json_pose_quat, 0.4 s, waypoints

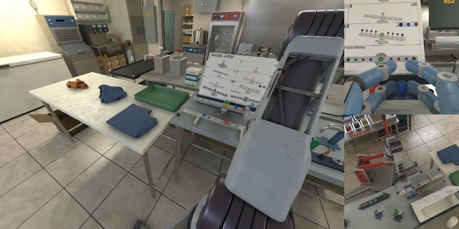R 556 -574 984, 51 -86 1, -86 -51 0, 12, tips 18 -14 147, 18 14 146, -18 14 147, -18 -15 147. Base. Head -31 37. Camera 289 145 1388, 69 -41 -60, -52 -86 0
{"arm": {"position": [0.556, -0.574, 0.984], "rotation": [0.353, 0.611, -0.349, 0.616], "gripper": 0.012, "thumb": [0.018, -0.014, 0.147], "index": [0.018, 0.014, 0.146], "middle": [-0.018, 0.014, 0.147], "ring": [-0.018, -0.015, 0.147]}, "base": [0.000, 0.000, 0.000], "head": [-0.541, 0.643]}

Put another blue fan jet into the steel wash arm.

{"arm": {"position": [0.555, -0.574, 0.982], "middle": [-0.018, 0.008, 0.145], "ring": [-0.018, -0.008, 0.144]}}
